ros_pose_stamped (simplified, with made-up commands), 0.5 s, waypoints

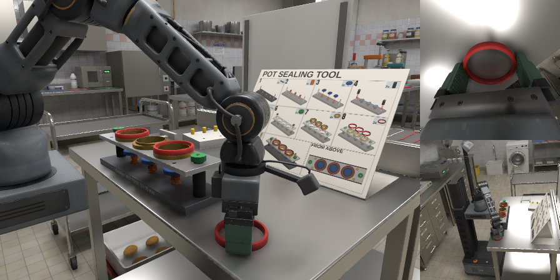R 327 -452 14, -1 0 -100, -76 -65 0, 89. Base. Camera 24 -754 273, 60 76 -24, 78 -62 -1
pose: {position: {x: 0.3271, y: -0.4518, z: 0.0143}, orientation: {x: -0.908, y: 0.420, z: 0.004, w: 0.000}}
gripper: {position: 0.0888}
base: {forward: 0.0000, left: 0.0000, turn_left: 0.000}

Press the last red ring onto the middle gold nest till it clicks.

pose: {position: {x: 0.3274, y: -0.4452, z: 0.0449}, orientation: {x: -0.908, y: 0.420, z: 0.004, w: 0.000}}
gripper: {position: 0.0780}
